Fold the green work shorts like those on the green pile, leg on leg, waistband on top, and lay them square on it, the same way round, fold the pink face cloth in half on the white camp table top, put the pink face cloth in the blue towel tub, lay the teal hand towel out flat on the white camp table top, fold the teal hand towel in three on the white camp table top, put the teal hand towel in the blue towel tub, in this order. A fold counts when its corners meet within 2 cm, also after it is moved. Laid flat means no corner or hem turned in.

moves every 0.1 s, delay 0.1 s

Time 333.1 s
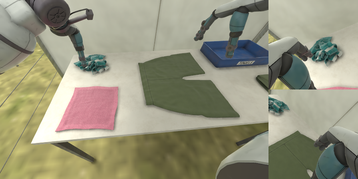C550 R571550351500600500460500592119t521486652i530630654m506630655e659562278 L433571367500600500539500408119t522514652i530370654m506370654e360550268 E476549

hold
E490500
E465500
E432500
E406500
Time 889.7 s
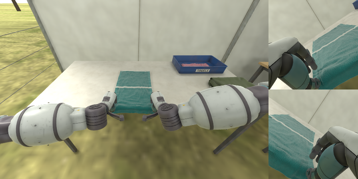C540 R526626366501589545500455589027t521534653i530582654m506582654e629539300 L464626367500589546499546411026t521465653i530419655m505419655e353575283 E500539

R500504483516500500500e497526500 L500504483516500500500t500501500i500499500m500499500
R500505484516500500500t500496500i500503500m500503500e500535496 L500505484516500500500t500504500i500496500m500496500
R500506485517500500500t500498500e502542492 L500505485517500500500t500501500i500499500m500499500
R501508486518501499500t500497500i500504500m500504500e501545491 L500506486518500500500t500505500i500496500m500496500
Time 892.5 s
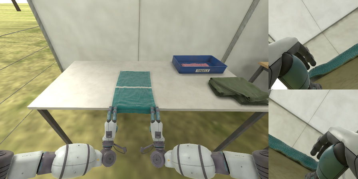C540 R526641364501500600500400500051t521522653i530593654m505593654e619610277 L464641366501500600500600500051t521478653i530406655m506406655e370609277 E500539

R500500507 L500500506
L500500503
hold
hold
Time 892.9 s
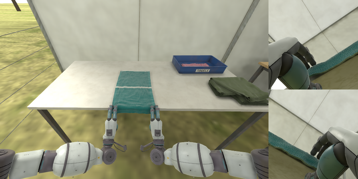C540 R526641367501500600500400500051t521522653i530593654m505593654e618610278 L464641368501500600500600500051t521478653i530406655m506406655e371609278 E500539

R499497499t500501500m500499500 L500497499t500499500i500501500m500501500
R498495498t500503500i500499500 L501495499t500498500i500502500m500502500
R498494498t500507500i500496500m500498500 L502494499t500496499i500503499m500502499
R498494498t500502500i500498500m500498500 L502495498t500499500m500502500
R498494499501499500500t500502500 L502495498t500499500i500502500m500501500
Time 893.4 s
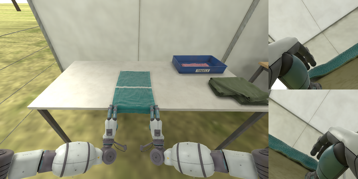C540 R525639366501501600500400501047t521525653i530592654m506592654e618610277 L464639367501500600500600500048t521476653i530408655m506408655e370609278 E500539

R499495499t500505499i500497500m500497500e501496503 L501495499t500496500i500503500m500502500
R499496499t500499500i500501500m501500500e501496503 L501496499t500498500i500501500
R499496499t500503500i500498500m500499500 L501497499t500495499i500502499m500503499
R500498498t500499500m500499500 L501497499t500501500i500501500m500501500
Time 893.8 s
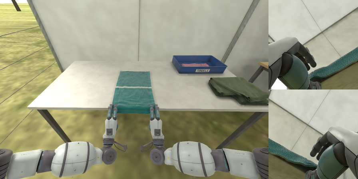C540 R525637365500500600500400500041t521528653i530590654m506590654e619608278 L465637367501500600500600500042t522473653i530411654m506410654e370608278 E500539

R500498498t500501500i500499500m500499500 L500497499t500497500i500503500m500504500
R500498499t501509498i500495499m500496499 L500497499i500501500m500501500
R500498500t500502500i500498500m500497500 L500498499t501490498i500505499m500503499
R500498500t500503500i500497500m500495500 L500498499t500500501i500501500m500502500
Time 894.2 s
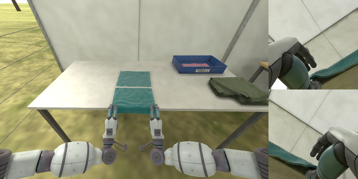C540 R524636365500500600500400500038t522530653i530588654m506589654e619608278 L465636366501500600500600500037t522471653i530413654m506413654e369608278 E500539

R500498499t499499501i500498501m500496501 Lt499498501i500502501m500504501
Rt500501501i500497501m500496501 L500499500t499500501i500502501
Rt500502500i500496500m500496500 L500499500t500496500m500504500
Ri500498500m500498500 Lt500498500i500501500m500501500
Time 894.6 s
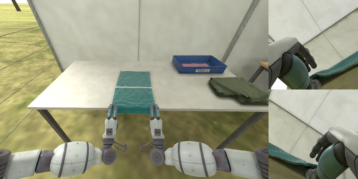C540 R525635365501500600500400500031t521533653i530585655m506583655e620608278 L465635366501500600500600500032t521468653i530415655m506416655e369607277 E500539

Rt500509498i500494498m500496498 Lt501492499i500504499m500503499
Rt500501500i500498500m500499500 Lt500501500i500501500m500501500
Rt500503499i500497499m500498499 Lt500495499i500504499m500503499
R500500499t500496501i500502501m500500501 L500500499t499501500i500499500m500501500
